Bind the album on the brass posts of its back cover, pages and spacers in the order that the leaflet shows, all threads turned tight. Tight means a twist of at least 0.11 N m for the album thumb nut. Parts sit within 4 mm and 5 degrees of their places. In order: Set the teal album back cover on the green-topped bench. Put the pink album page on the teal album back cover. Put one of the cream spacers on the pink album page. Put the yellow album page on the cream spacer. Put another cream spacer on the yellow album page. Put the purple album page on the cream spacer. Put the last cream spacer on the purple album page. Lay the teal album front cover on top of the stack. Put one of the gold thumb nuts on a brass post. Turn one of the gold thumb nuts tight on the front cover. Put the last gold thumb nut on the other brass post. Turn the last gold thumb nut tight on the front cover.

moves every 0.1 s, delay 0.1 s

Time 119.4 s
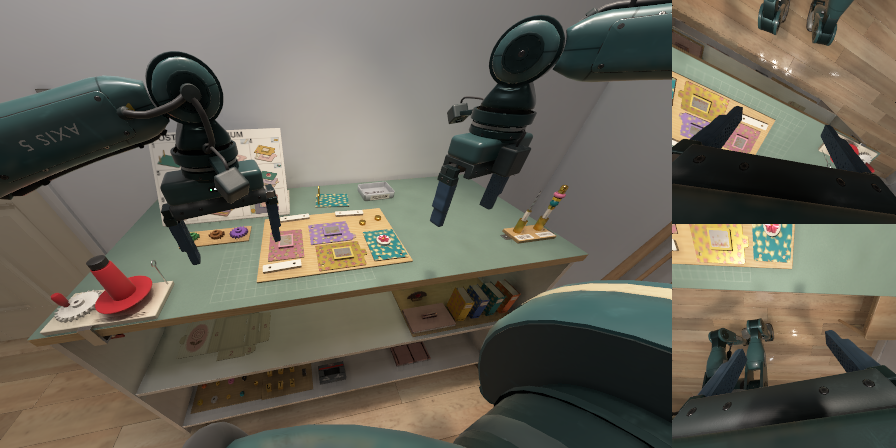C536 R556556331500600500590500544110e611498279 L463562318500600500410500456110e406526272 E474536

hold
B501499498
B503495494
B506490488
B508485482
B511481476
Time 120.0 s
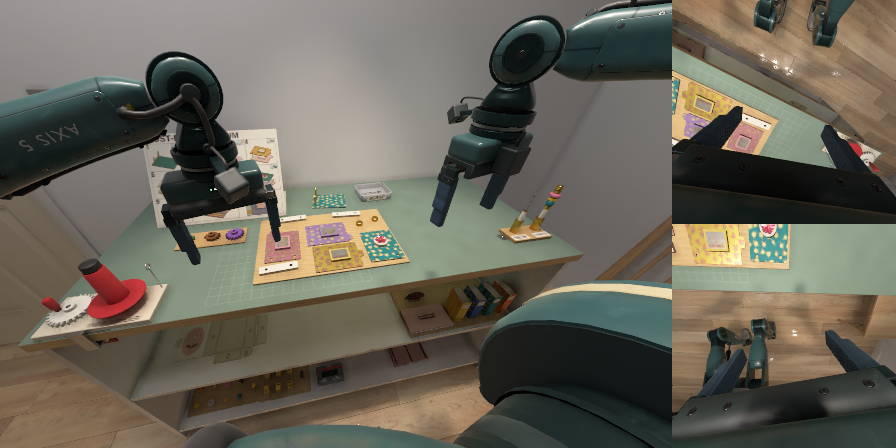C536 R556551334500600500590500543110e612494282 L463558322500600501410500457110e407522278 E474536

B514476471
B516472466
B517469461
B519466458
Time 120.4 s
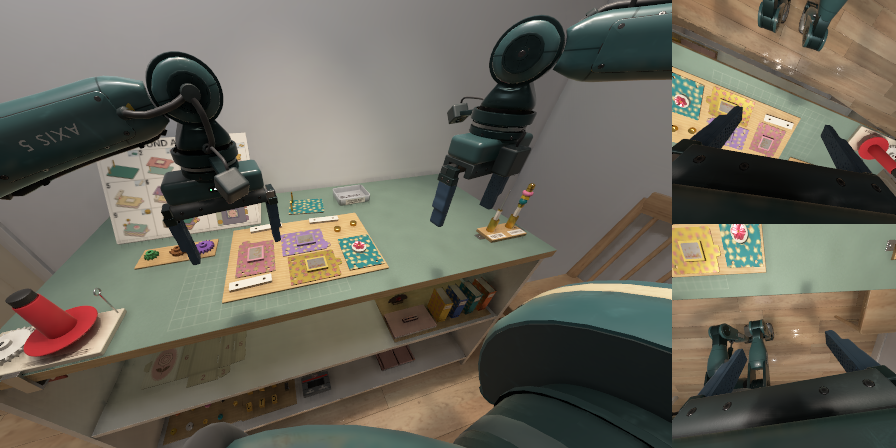C536 R558554331500600500592500540110e613497277 L465561322500600500408500460110e409525281 E474536

B520464455
B521462453
B521461451
B522460451
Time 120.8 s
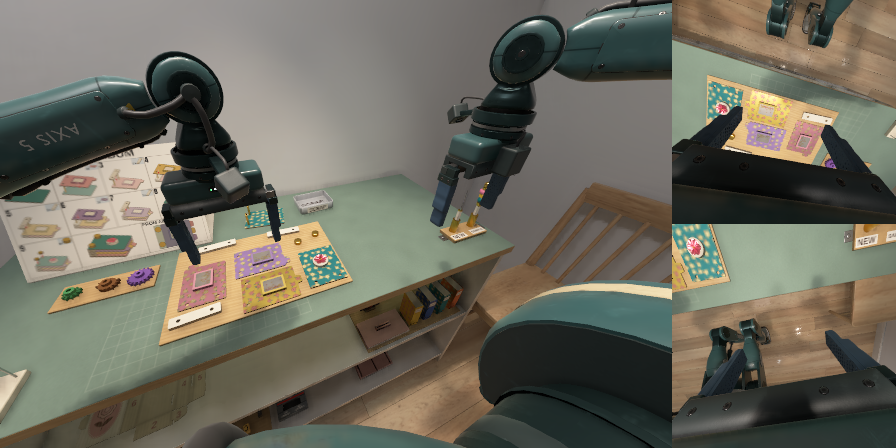C537 R560558334500600500591500541110e616501281 L466564323500600500409500459110e411529283 E474536

B522461452
B521461453
B520463455
B519465457
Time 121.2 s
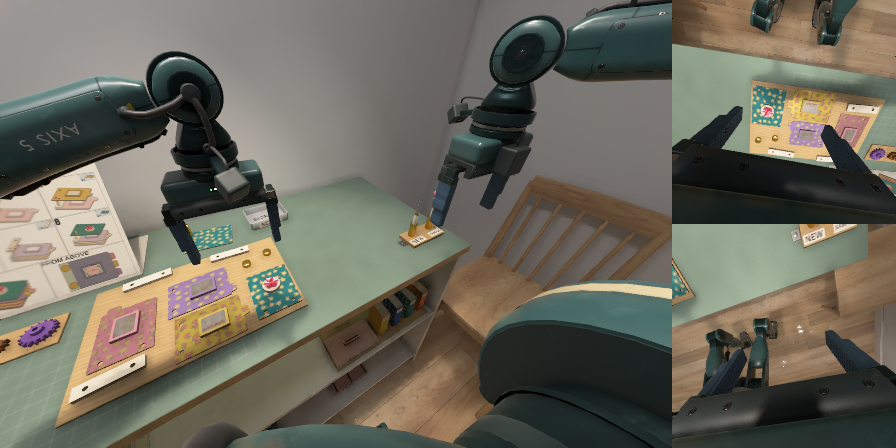C536 R562552336500600500592500540110e617495282 L468559327500600500408500460110e412523286 E474536

B518468460
B516472464
B514476469
B511480475
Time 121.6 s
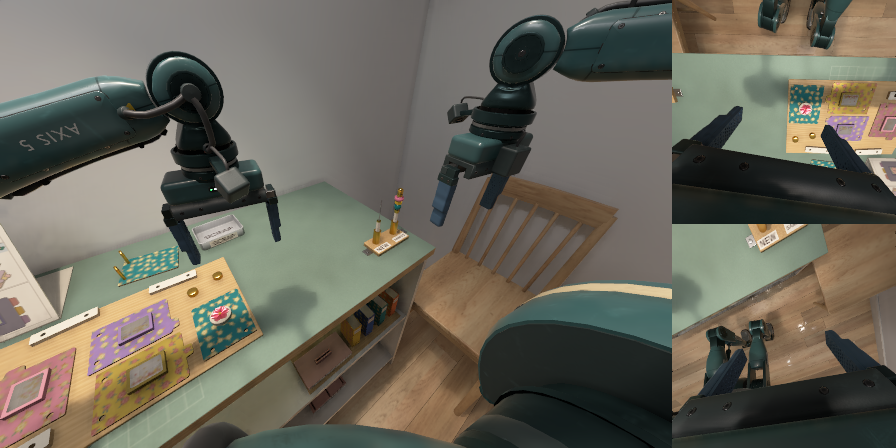C536 R562556328500600499591501542110e617499274 L468563317500600500409500459110e412527274 E474536

B509484480
B507488486
B504493492
hold
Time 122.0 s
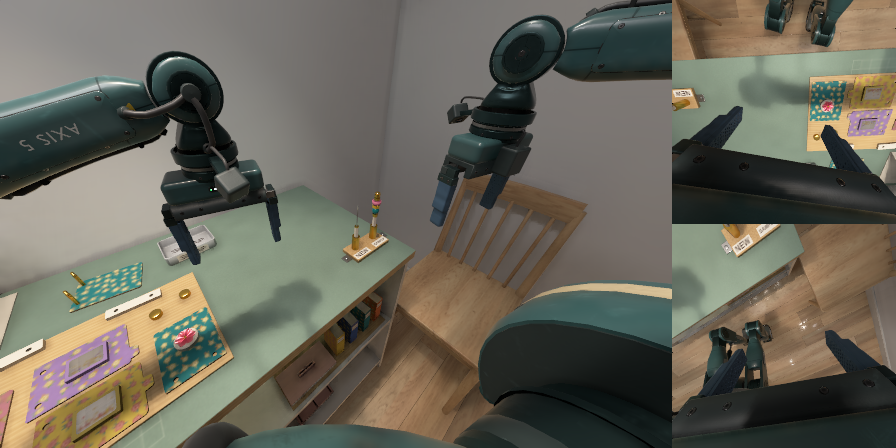C536 R556554331500600499590501543110e611497278 L463560319500600500410500457110e406525274 E474536

hold
hold
hold
hold
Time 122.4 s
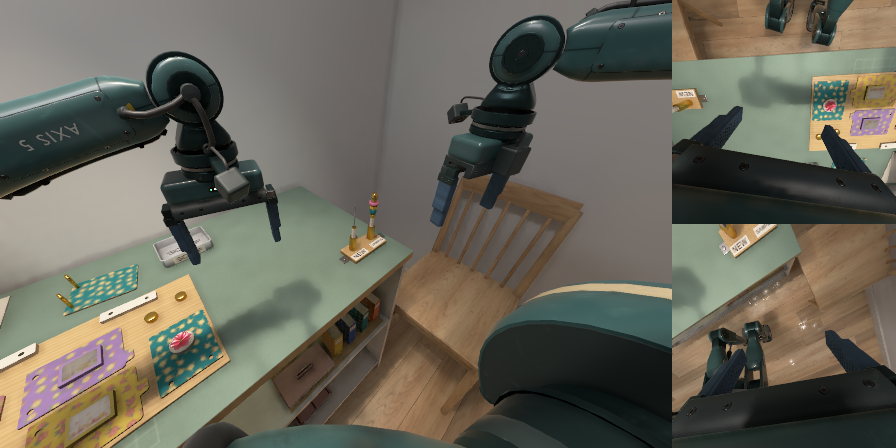C536 R555554331500600500590500543110e610497278 L462560318500600500410500457110e405525272 E474536

hold
E501500
E515500
E541500
E576500
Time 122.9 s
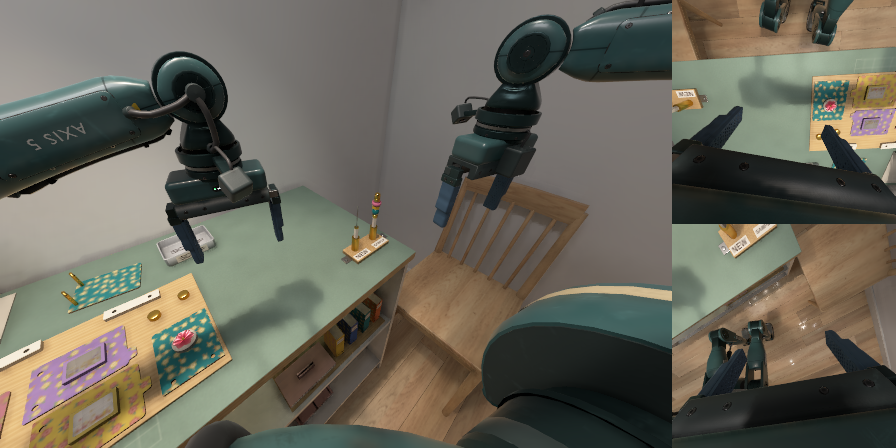C536 R556554330500600500591500542110e610497277 L463560318500600500409500458110e406525273 E476536

E608500
E630500
E638500
E631500
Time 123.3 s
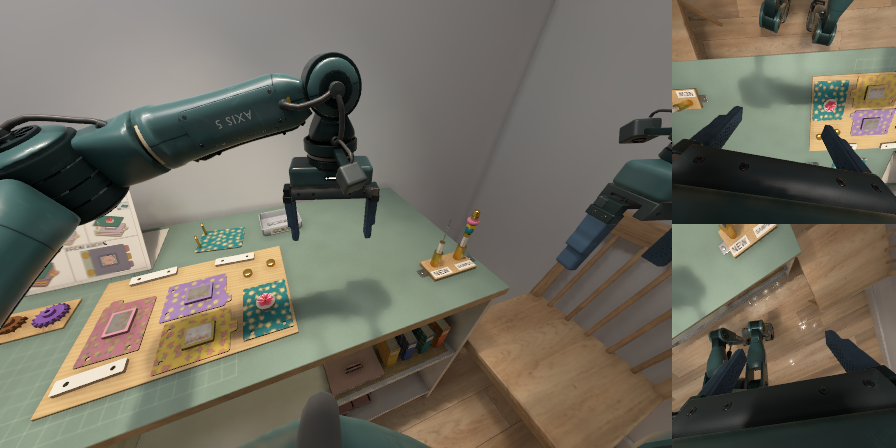C536 R590553299500600500600500506110e620496230 L499559323500600500400500494110e429523302 E506536

E610500
E577500
hold
hold
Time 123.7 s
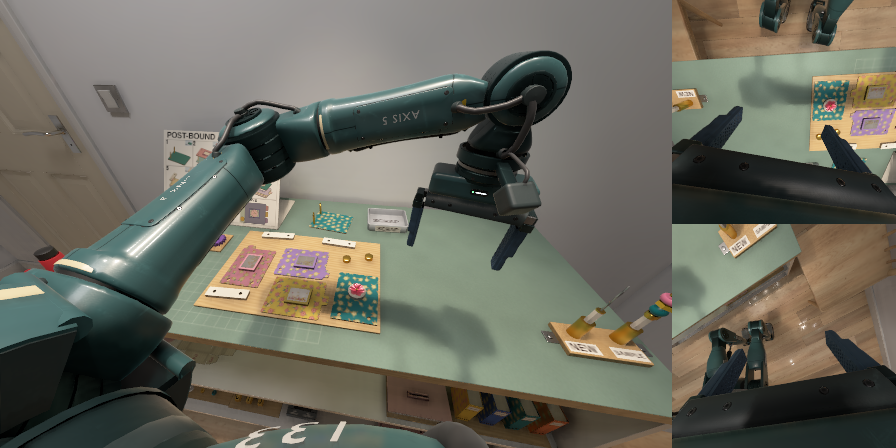C536 R613556252500600500590500457110e607499177 L545563316500600500410500543110e474527332 E528536

hold
hold
hold
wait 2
L497501505500495500470e494495501
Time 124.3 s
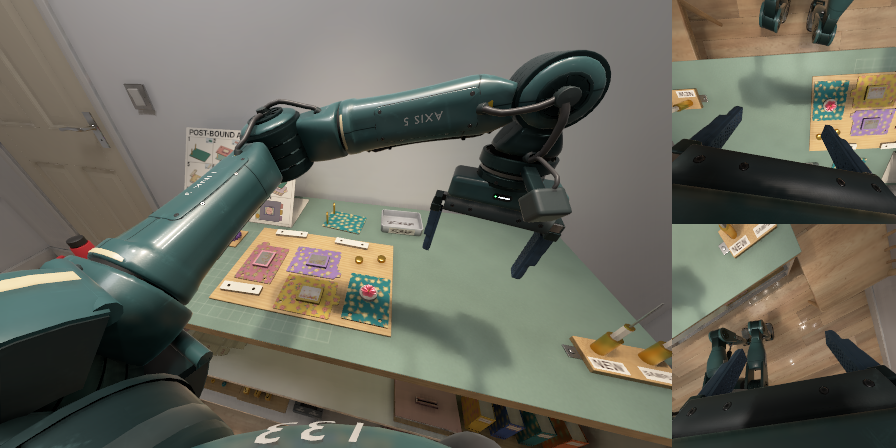C536 R618554245499600500588500453110e608497171 L552561313500600500412500547110e482525332 E529536

L493503510499488501500e488491502
L489505517498480501500e483493504
L486506523498474501500
L482507528498468500500
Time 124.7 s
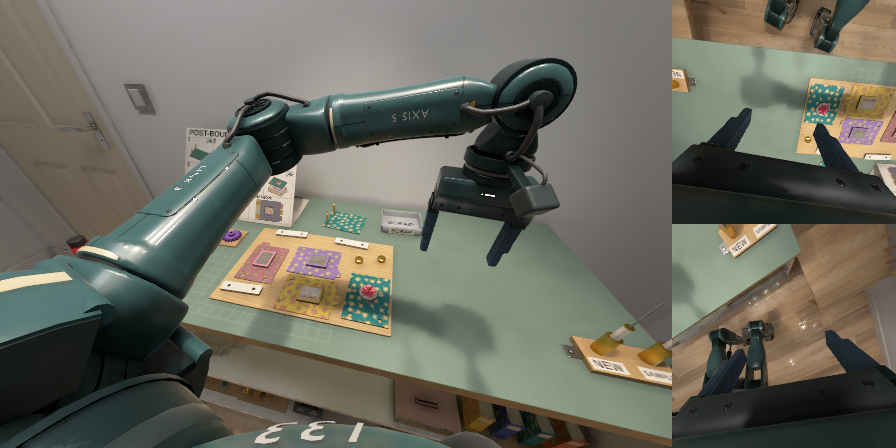C536 R618555246499600500588500453110e608497171 L548563320500600498403500523080e476523334 E529536

L480508531497464500500
L480509533497462500500
L480509533497462500500
L480508533497463499500
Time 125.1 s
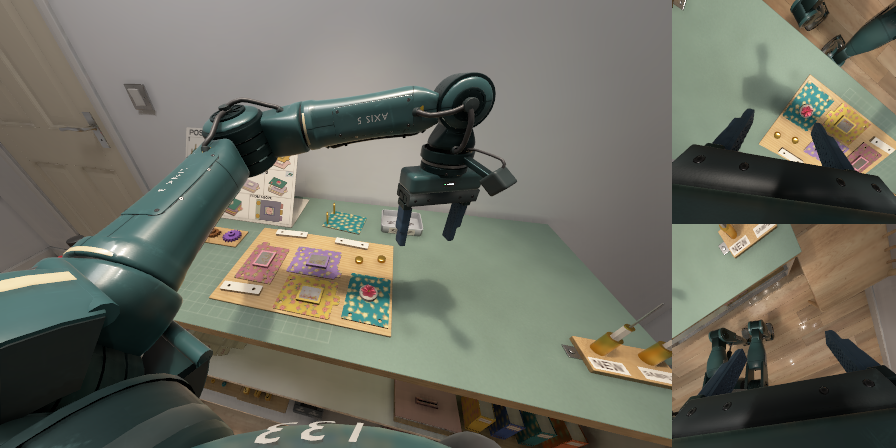C536 R618555245499600500588500453110e608497170 L540566333502600494405500469080e465526336 E529536

L480508533497463499500
L481509533497462498500
L481509534498462498500
L481508534499462498500
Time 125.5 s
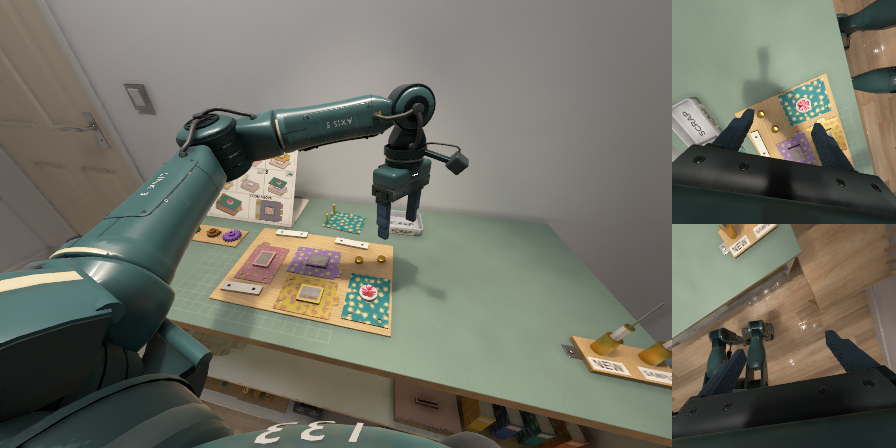C536 R618555245499600500588500453110e608497170 L531570347509599492435500424080e454529338 E529536

L481508534499463498500e477502499
L481508534499462497500e478503499
L481508535499462497500e480507499
L480508535500462497500
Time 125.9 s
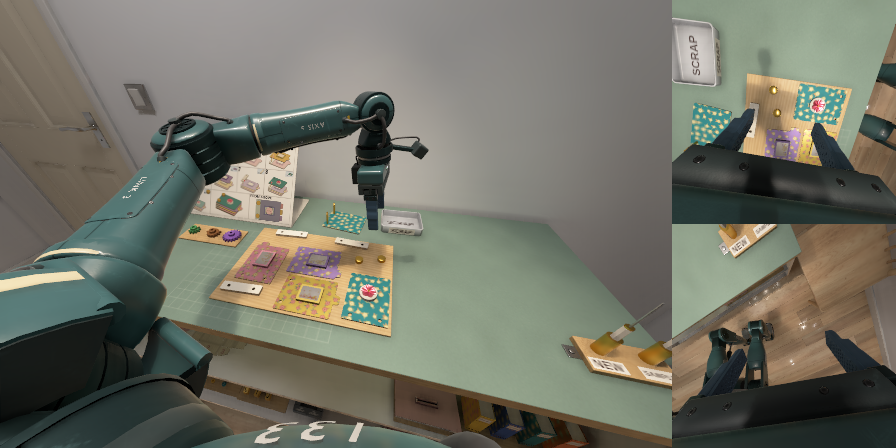C536 R618554245500600500588500453110e608497170 L523573361516599497485500401080e445531337 E529536

L480509535501463497500
L480508535501462497500
L480509535501462497500
L480509536502462497500
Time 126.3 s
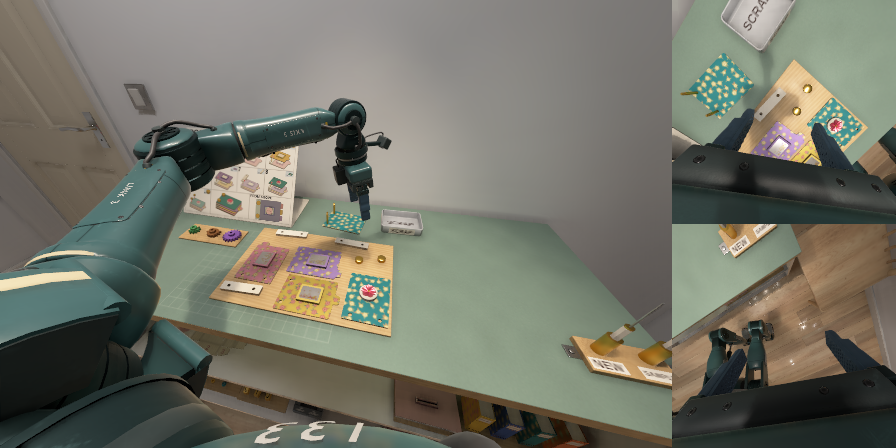C536 R618554245499600500588500453110e608497171 L514577376519598508539500408080e439533337 E529536

L479508536502463497500
L478508536503462497500
L478508536503462498500
L478508535503462499500
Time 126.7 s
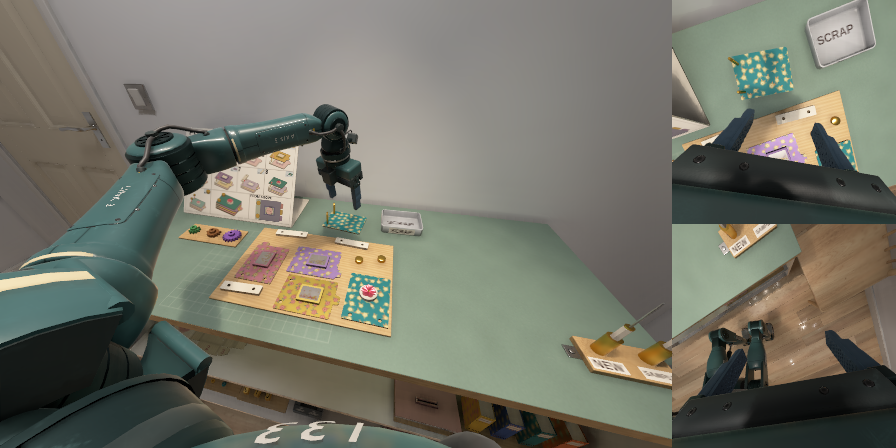C536 R618554245499600500588500453110e608497171 L506580389516597519577500436080e437534336 E529536

L479508535503463499500
L479511533504464499500
L480515530504466499500
L486519521503475500500
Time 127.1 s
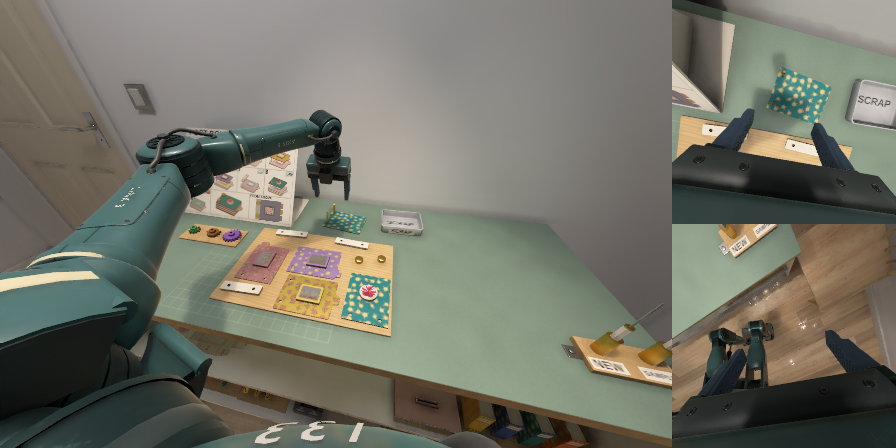C536 R618554245500600500588500453110e608497171 L497584404504596529599500485080e439535337 E529536

L492521512501486500500
L497516505
L498509502
L500503500
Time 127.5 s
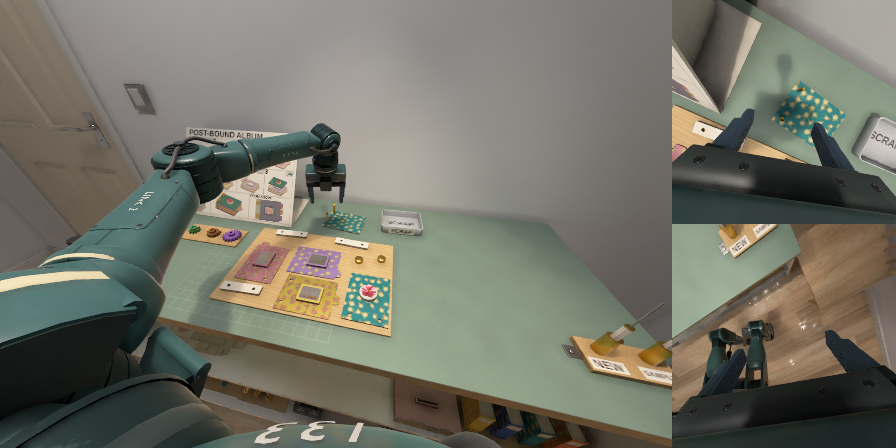C536 R618554245500600500588500453110e607497170 L494592408499595530600500503080e442539338 E529536

hold
hold
hold
L500503498500500500460
L501508496500500500460
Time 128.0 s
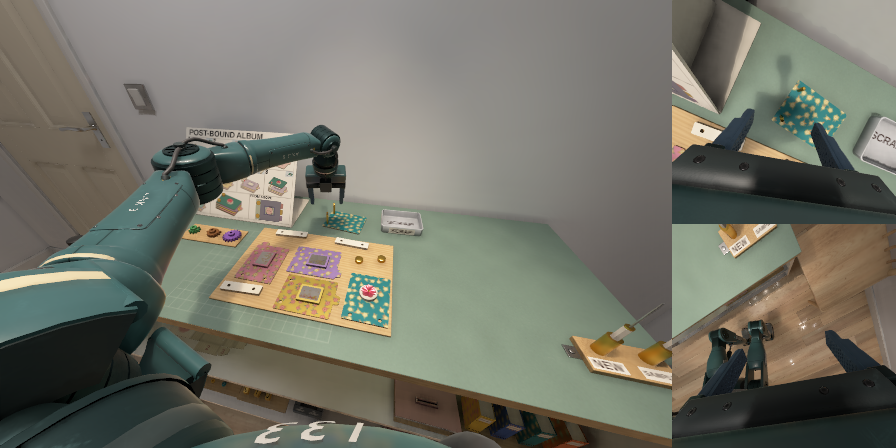C536 R618554245499600500588500453110e608497171 L494592408499595531600500503080e442539338 E529536

L501514495500500500460e498501500
L500519496500501500500
L500523499
L500526502500501500460
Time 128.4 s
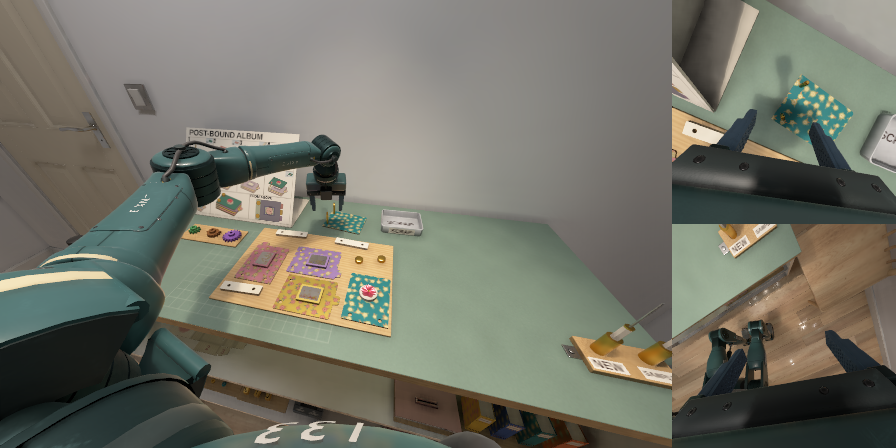C536 R618554245500600500588500453110e608497171 L494600407499595531600500503065e441541338 E529536

L501523504500501500465
L500518504
L500512502
L500507502
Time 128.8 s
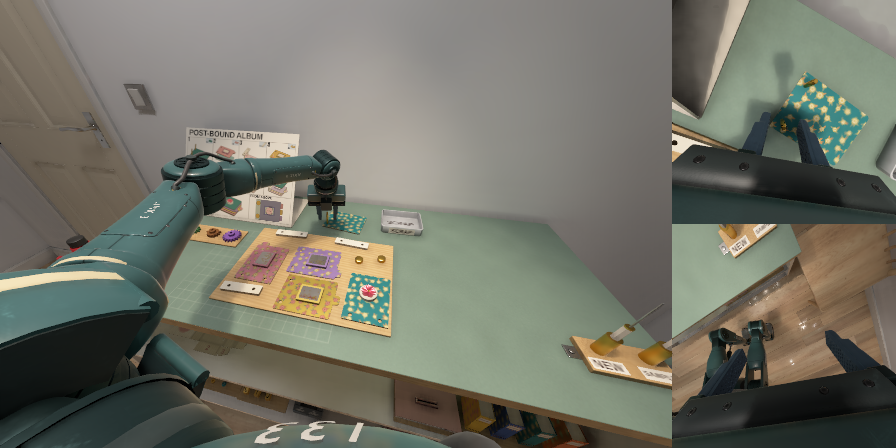C536 R618555245499600500588500453110e608497170 L494608408500595531600500502030e443544338 E529536

L500504501
hold
L500500500
hold
L500499500500500500470
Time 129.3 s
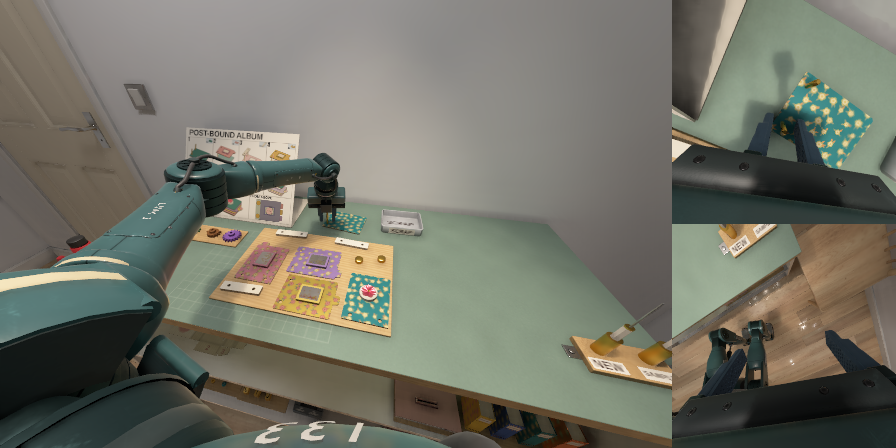C536 R618554245499600500588500453110e608497171 L494609408500595531600500502030e443545338 E529536

hold
L500500500
hold
hold
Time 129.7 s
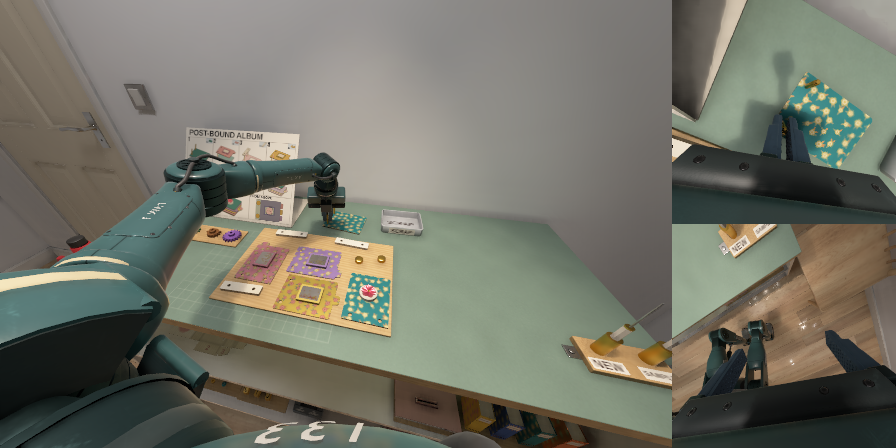C536 R618554245499600500588500453110e608497171 L494609408500595531600500502006e443545338 E529536

hold
L500499500
L500492500
L500483499
L501472495
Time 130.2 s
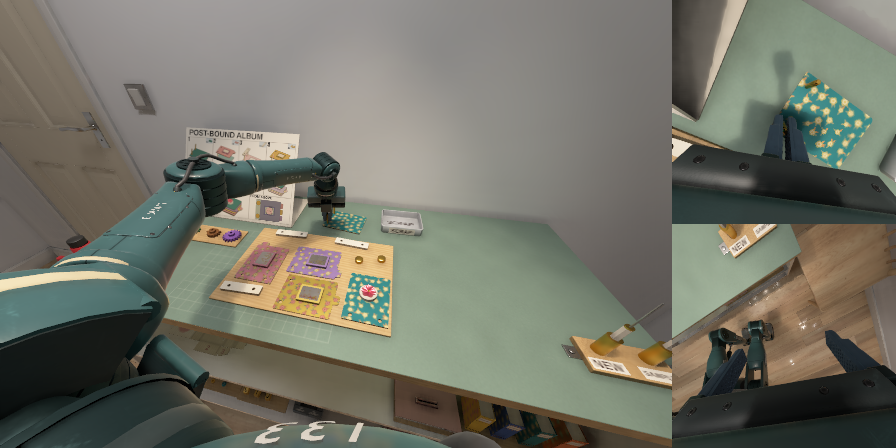C536 R618555246499600500588500453110e608497170 L494607408500595531600500502005e442544338 E529536

L501466487
L502473471
L506486455
L515497448
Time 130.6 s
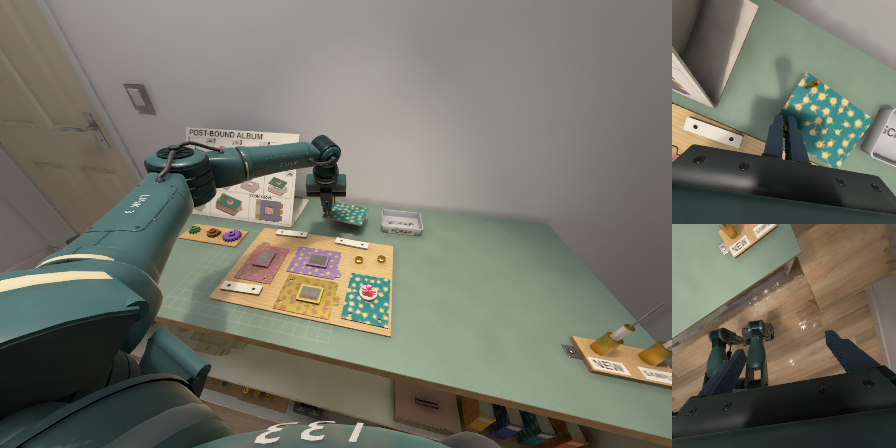C536 R618555245499600500588500453110e607497170 L495596402500595531600500502005e437539337 E529536

L524501449500499500500
L531502453
L536502456e518494504
L538503457
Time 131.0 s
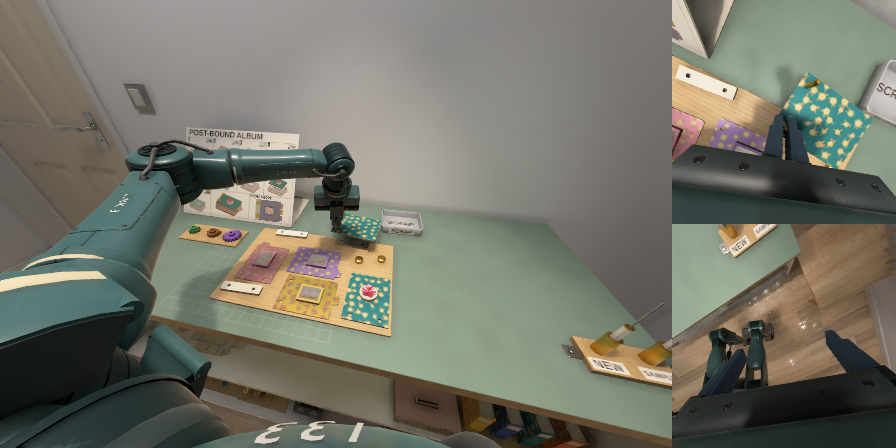C536 R618554245499600500588500453110e608497171 L506595379499595532600500502005e437537337 E529536

L538503457
L537502458
L538502458
L538502457
